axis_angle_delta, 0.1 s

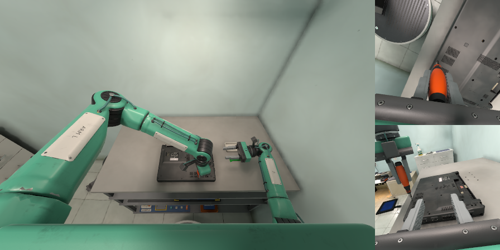R 526 -229 118, 0 99 -12, 100 1 0, 50. L 411 -66 122, 0 0 -100, 96 28 0, 26. Base. Head 0 46. Camera 136 -2 759, 69 0 -72, 0 -100 0

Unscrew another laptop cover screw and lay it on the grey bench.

right position: 0.0 0.0 0.0
left position: 0.1 0.0 0.0; rotation: 0.00 0.00 -1.00 30.0; gripper: 0.0
base: 0.0 0.0 0.0
